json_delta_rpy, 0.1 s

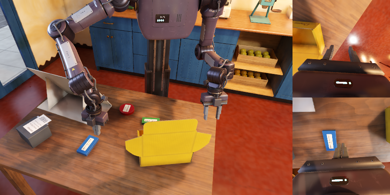R 405 -377 102, 8 -3 -100, 42 91 0, 2. L 425 173 162, 26 0 -97, 3 100 0, 48. Base. Camera 1071 -226 844, -77 10 -63, 12 99 1

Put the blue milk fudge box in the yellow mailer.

{"right": {"position": {"x": -1.0, "y": -6.2, "z": -2.5}, "rotation": {"roll": 0.0, "pitch": 0.0, "yaw": -0.5}, "grip": 0.38}}
